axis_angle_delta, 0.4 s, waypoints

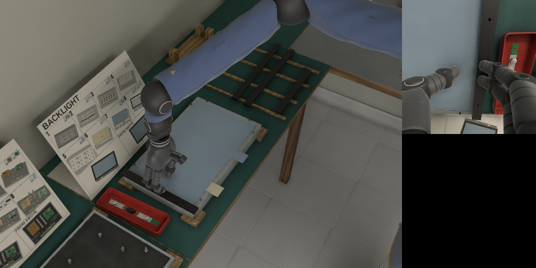R 837 66 76, 0 0 -100, 0 100 0, 33, tips 0 -29 177, 15 27 178, -15 27 178. Base. Camera 233 793 1304, 36 -57 -74, -84 -54 0

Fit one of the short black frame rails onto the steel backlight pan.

position: -0.1 0.0 0.5; rotation: -0.99 0.11 -0.02 0.8; gripper: 3.4; thumb: 0.0 0.0 0.0; index: 0.0 0.0 0.0; middle: 0.0 0.0 0.1
base: 0.0 0.0 0.0
